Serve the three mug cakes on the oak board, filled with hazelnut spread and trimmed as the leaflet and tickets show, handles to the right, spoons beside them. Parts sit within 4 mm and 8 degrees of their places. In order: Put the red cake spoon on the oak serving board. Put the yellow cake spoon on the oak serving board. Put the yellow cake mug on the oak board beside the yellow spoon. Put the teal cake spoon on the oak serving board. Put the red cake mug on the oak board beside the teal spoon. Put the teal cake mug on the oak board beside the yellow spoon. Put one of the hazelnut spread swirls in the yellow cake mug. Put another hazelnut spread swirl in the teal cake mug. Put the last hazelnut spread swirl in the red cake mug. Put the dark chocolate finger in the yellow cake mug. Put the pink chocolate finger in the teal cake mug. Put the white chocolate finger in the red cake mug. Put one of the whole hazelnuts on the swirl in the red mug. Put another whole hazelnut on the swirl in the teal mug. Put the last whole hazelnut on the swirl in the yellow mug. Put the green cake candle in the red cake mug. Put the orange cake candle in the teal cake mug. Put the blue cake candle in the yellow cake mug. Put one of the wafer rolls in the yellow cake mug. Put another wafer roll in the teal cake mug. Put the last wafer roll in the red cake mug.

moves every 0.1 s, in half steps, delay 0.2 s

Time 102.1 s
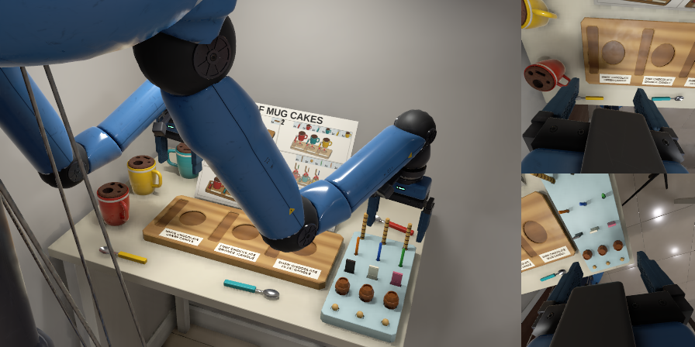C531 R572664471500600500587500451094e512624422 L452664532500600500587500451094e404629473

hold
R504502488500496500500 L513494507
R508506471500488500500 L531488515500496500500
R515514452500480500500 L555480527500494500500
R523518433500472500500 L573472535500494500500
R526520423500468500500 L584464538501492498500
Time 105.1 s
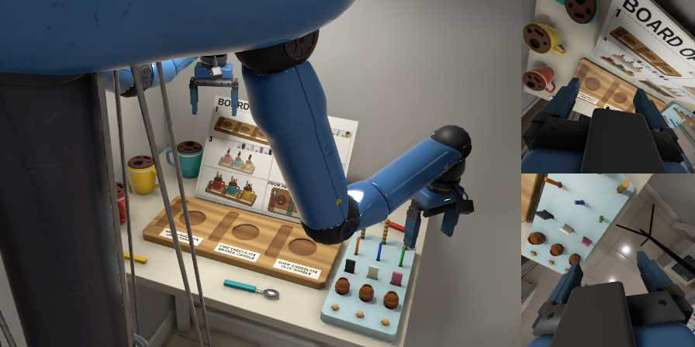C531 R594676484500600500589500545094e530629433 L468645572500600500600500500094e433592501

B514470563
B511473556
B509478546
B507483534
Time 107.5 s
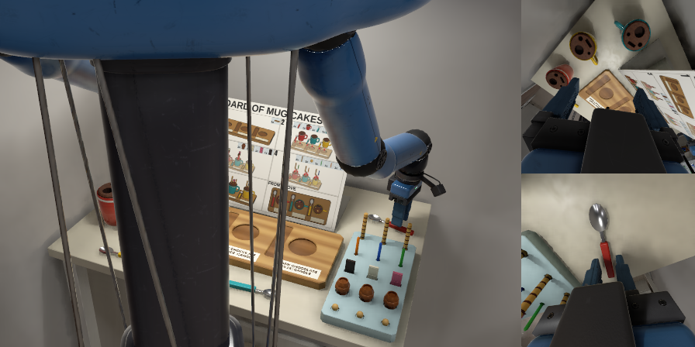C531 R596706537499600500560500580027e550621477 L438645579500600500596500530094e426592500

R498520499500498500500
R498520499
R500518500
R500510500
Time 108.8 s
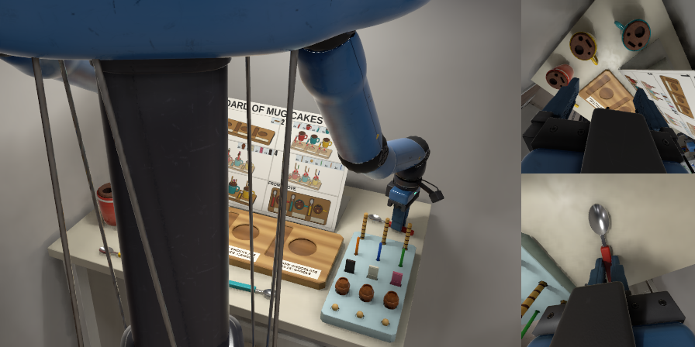C531 R596710537500600500560500580013e551620479 L438645579500600500596500530094e426592500

R500496500
R498480499
R493458495500502500500
R480438483500506500500
R465426473500510500500
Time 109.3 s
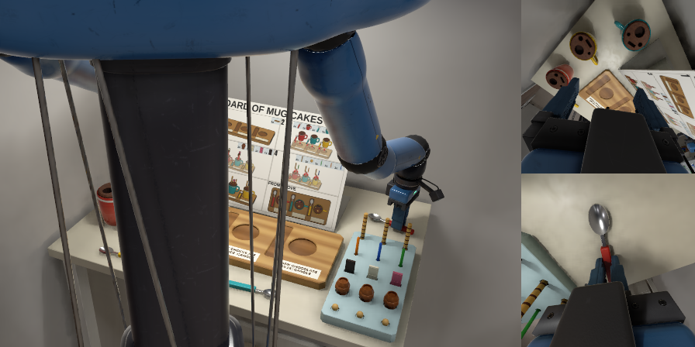C531 R596708537500600500560500580013e550621478 L438645579500600500596500530094e426592500

R448424466500512500500
R435428461497516500500
R423438460497520500500
R414448465499522502500
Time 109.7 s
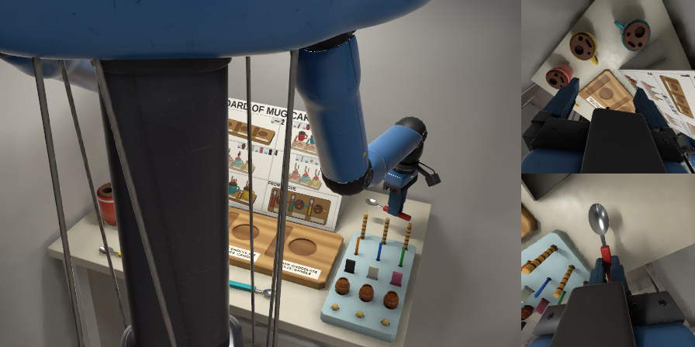C531 R589693532500600501565499576013e541628467 L438645579500600500595500530094e426592500

R404464476499524502500
R397480485499524502500
R392498496499524502500
R390508505500526503500
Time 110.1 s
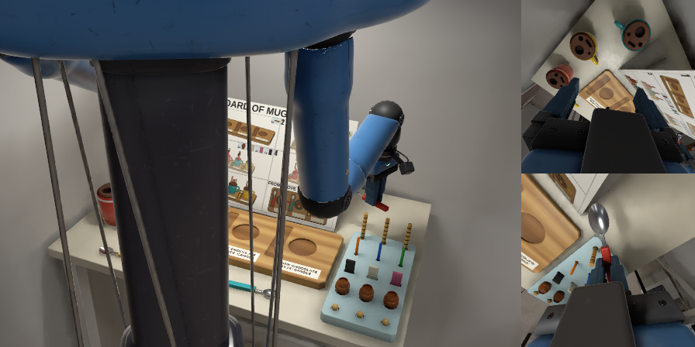C531 R570682525501600500576499565013e530633456 L438645578500600500595500530094e426592500

R393514509500526503500
R395518513500526500500
R395520513500526500500
R393520515500526503500
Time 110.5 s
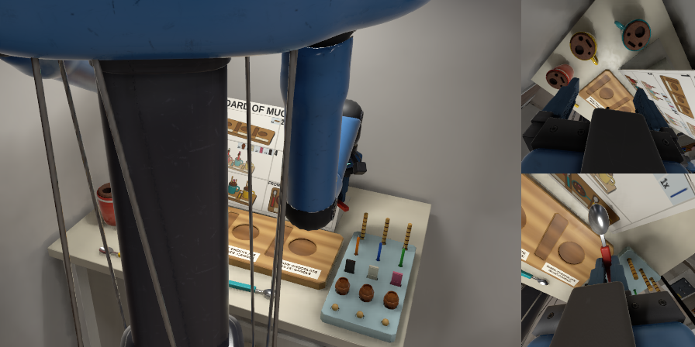C531 R547683525500600500587500549013e523635450 L438645578500600500595500530094e426592500

R393520515500526503500
R393518515502526501500
R392518514502526501500
R392518514500526503500
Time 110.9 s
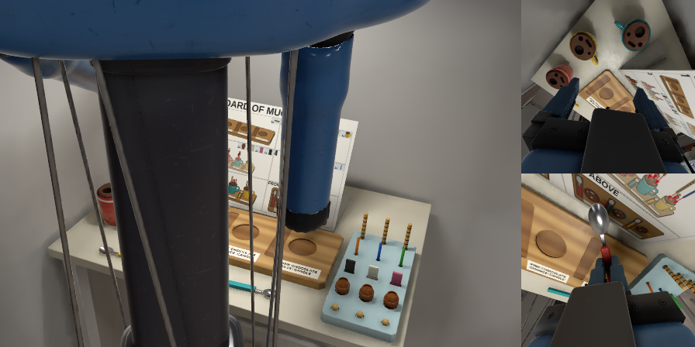C531 R524687528501600500595499531013e520635449 L438645579500600500596500530094e426592500

R393518512499526502500
R393518512499526502500
R393518515502524501500
R392518514502524501500
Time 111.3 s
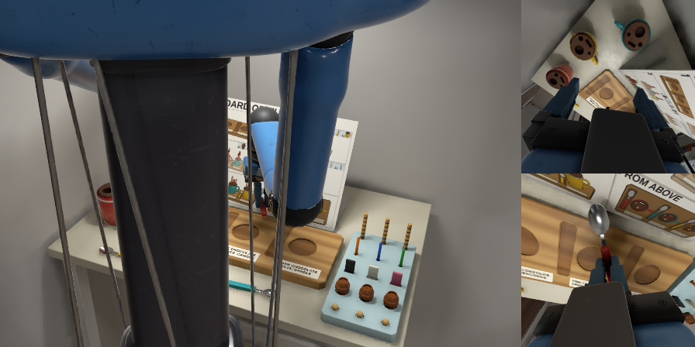C531 R501691531501600500599499511013e517634453 L438645578500600500596500530094e426592500

R393516512500526503500
R393516512500526503500
R391516511499526502500
R391518511500524500500
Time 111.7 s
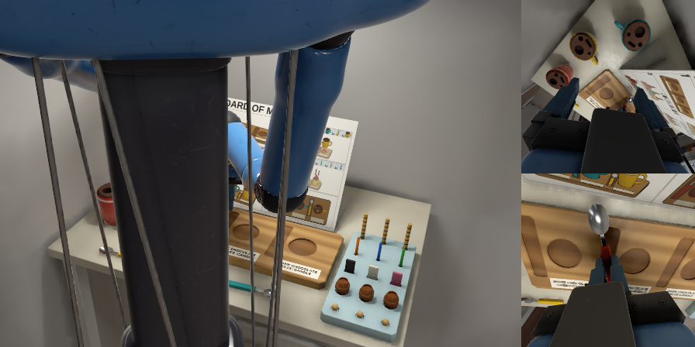C531 R477695534501600500600499492013e510632461 L438645579500600500596500530094e426592500

R395518513502524501500
R400518512500524503500
R418516508499520502500
R442512505500514500500
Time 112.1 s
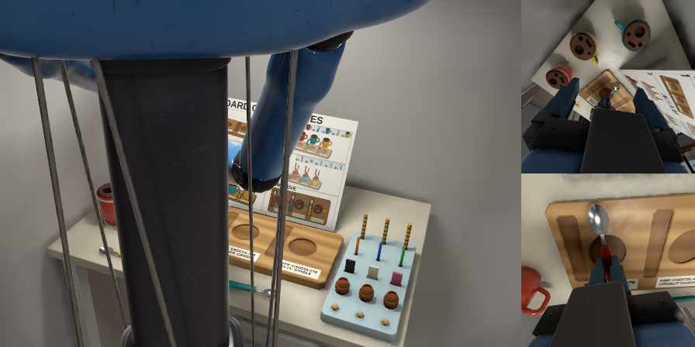C531 R454699536501600500597499474013e498627471 L438645579500600500596500530094e426592500

R469506502
hold
R500498500
hold
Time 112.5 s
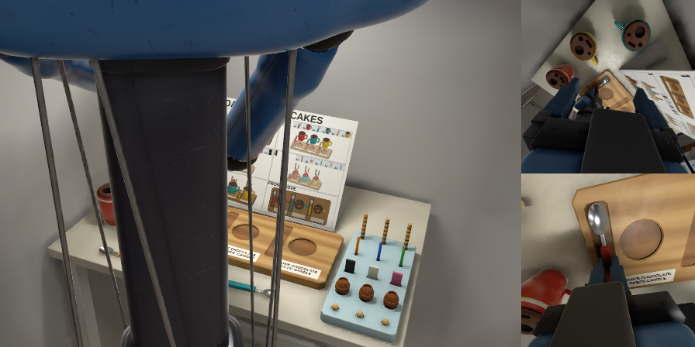C531 R441702538501600499593499464013e489620478 L438645579500600500595500530094e426592500

R500500500
R498508499
R498514499
R498516499
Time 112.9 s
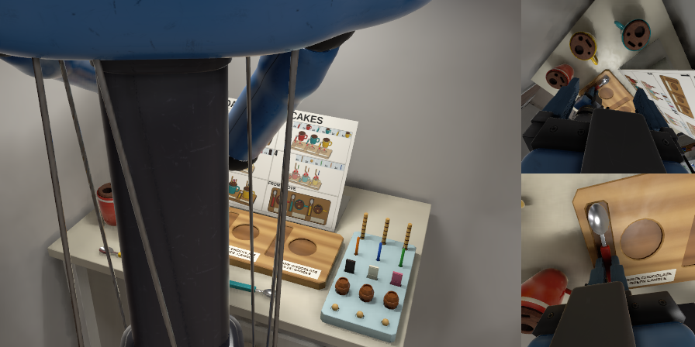C531 R441702538500600500593499464013e489620478 L439645578500600500596500530094e426592500

R500512500
R501508498
R501504498
hold
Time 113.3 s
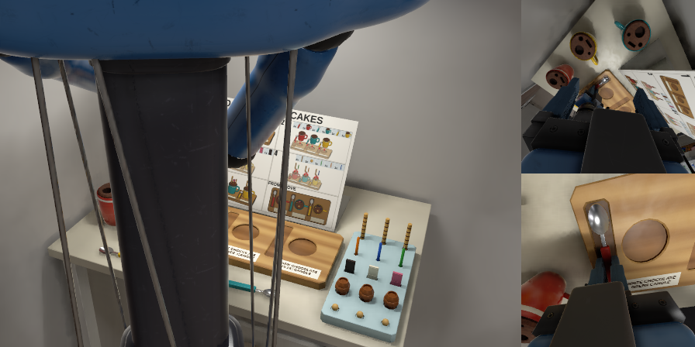C531 R441705538501600500593499464013e488619479 L438645579500600500595500530094e426592500

hold
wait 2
R500502500499500502513
hold
hold
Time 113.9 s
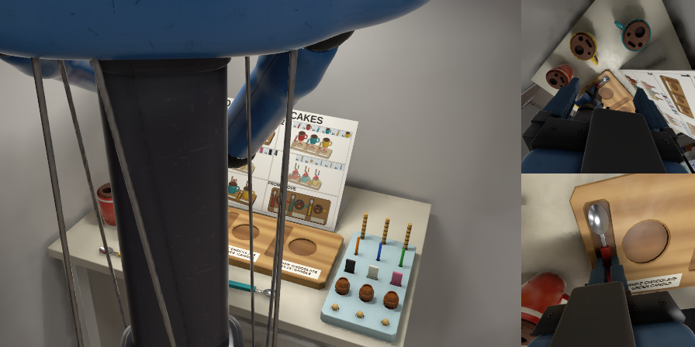C531 R441706538501600500593499464013e488619479 L438645579500600500596500530094e426592500

hold
hold
R500498500
R500488497
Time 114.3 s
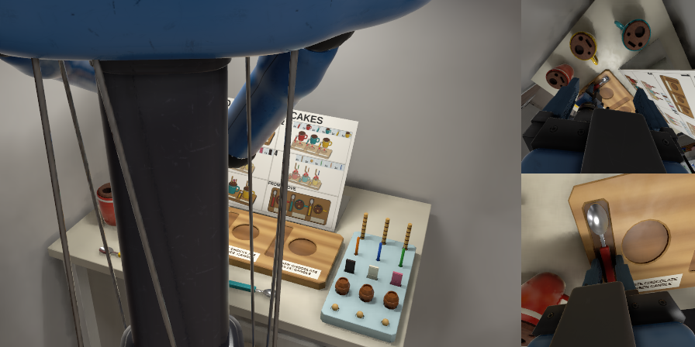C531 R441706538500600500593500464026e488619479 L438645578500600500596500530094e426592500

R499472494500496500500
R495466489500488500500
R492476484500480500500
R489490477500472500500
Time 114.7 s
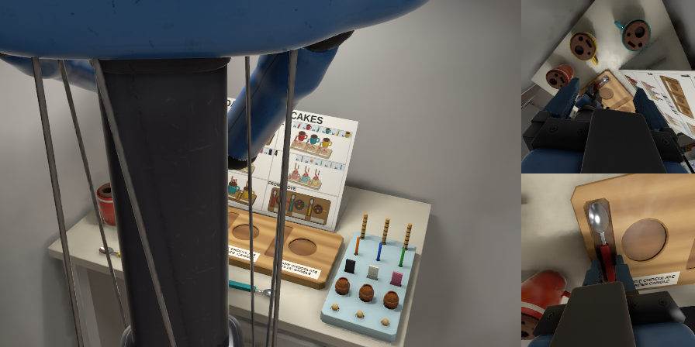C531 R441703537500600500594500465026e489620478 L438645579500600500595500530094e426592500

R488498472500466500500
R487500471500464500500
R485500470500464500500
R485498470500464500500
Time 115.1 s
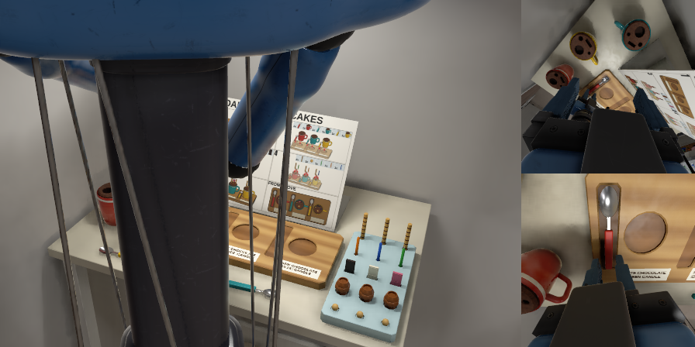C531 R439700533500600500599500485026e490623474 L438645579500600500596500530094e426592500

R486500468500464500500
R488500469500464500500
R487500471500464500500
R487502471500464500500
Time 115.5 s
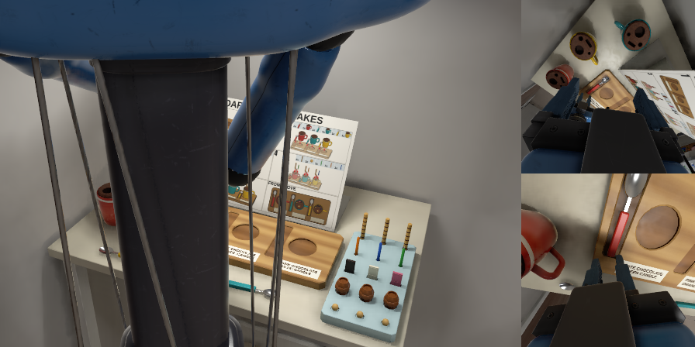C531 R435700526500600500599500512026e490625470 L438645579500600500596500530094e426592500

R486506468500464500500
R486506468500464500500
R485504470500464500500
R487506471500464500500
